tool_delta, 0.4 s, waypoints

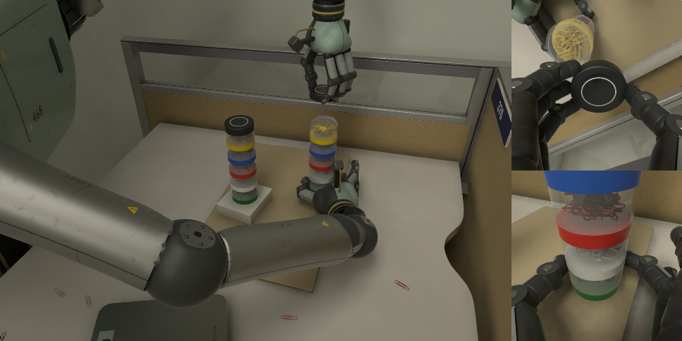R 125 570 743, -11 19 97, 99 -6 12, 51, tips 0 -36 144, 23 78 145, 0 32 146, -23 77 145. L 127 372 795, 0 100 0, -56 0 83, 52, tips 0 37 145, 23 -24 147, 0 -33 147, -23 -23 147. Base. Camera 609, -3 59 81, 100 5 0

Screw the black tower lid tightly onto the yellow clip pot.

R500500500500500498486t500530491i500500500m500454480r500500500 L520475510500501400486t500485497i500509497m500507499r500509498 B500500500
